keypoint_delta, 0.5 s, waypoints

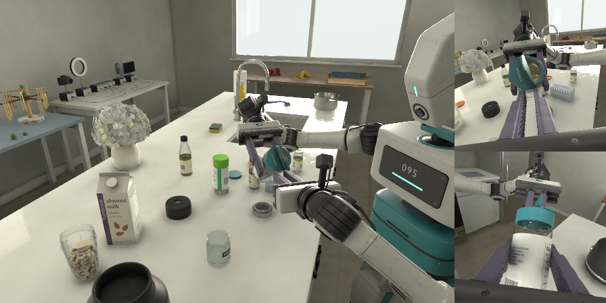R 118 387 736, 20 41 -89, -98 -1 -22, 63. L 131 374 674, -19 22 96, 98 -1 19, 15. Base. Camera 686, -1 41 91, 100 1 0

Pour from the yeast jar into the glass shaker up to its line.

R501502498490504499509505503 L498478515495497501504497502 B500500500
